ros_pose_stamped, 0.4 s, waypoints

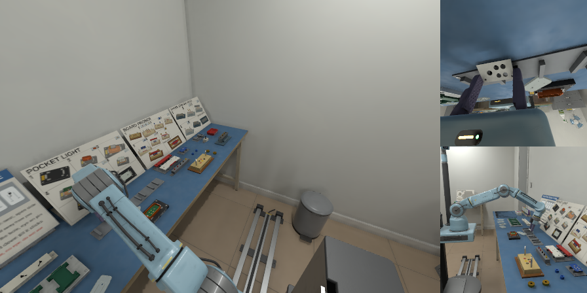R 659 -127 27, -32 2 -95, -6 -100 0, 55. Base. Camera -20 104 691, 38 -76 -52, -90 -44 0
pose: {position: {x: 0.6587, y: -0.1270, z: 0.0274}, orientation: {x: -0.986, y: 0.029, z: 0.164, w: 0.007}}
gripper: {position: 0.0546}
base: {forward: 0.0000, left: 0.0000, turn_left: 0.000}

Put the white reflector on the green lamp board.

pose: {position: {x: 0.6578, y: -0.1273, z: 0.0404}, orientation: {x: -0.986, y: 0.030, z: 0.164, w: 0.007}}
gripper: {position: 0.0449}
base: {forward: 0.0000, left: 0.0006, turn_left: 0.000}
